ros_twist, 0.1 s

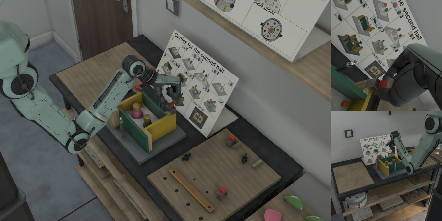R 618 -139 179, -4 -33 -94, 98 -21 3, 8, tips 20 36 148, 21 73 150, 8 54 75, -13 52 67. Camera -315 -942 1434, 51 46 -73, 67 -75 0

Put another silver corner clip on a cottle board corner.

twist: {linear: {x: -0.003, y: 0.001, z: -0.057}, angular: {x: 0.00, y: 0.00, z: 0.00}}
gripper: {position: 0.000}
thumb: {thumb_x: 0.000, thumb_y: 0.000, thumb_z: 0.000}
index: {index_x: 0.000, index_y: 0.000, index_z: 0.000}
middle: {middle_x: 0.000, middle_y: 0.000, middle_z: 0.000}
ring: {ring_x: 0.000, ring_y: 0.000, ring_z: 0.000}
